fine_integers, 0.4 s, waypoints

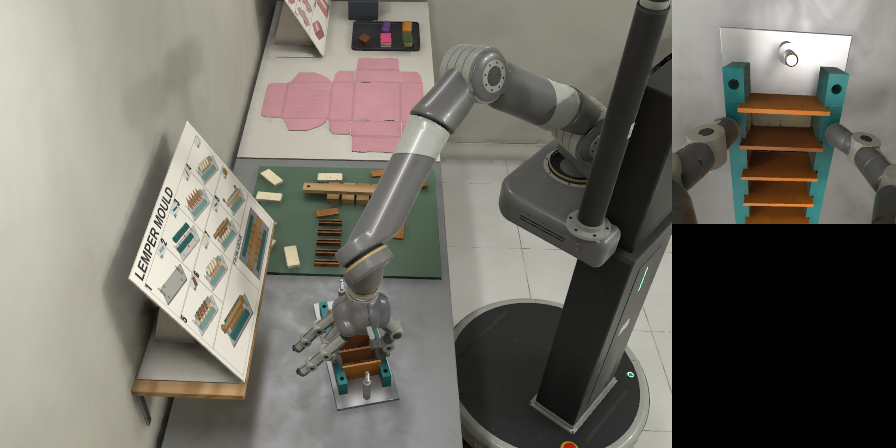R 146 635 70, 1 2 -100, 56 83 3, 78, tips 0 -52 176, 30 123 159, 0 49 178, -30 121 160. Base. Camera -472 1307 1269, 52 -52 -68, -72 -70 -2
14627,63454,6984,9207,29957,407,7773,0,-5249,17564,3035,12298,15862,0,4853,17832,-3034,12143,15956,0,0,0

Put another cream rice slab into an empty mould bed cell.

14668,63373,8791,9208,29958,409,7668,0,-5189,17564,3034,12498,15662,0,4894,17833,-3034,12426,15714,14,1,1
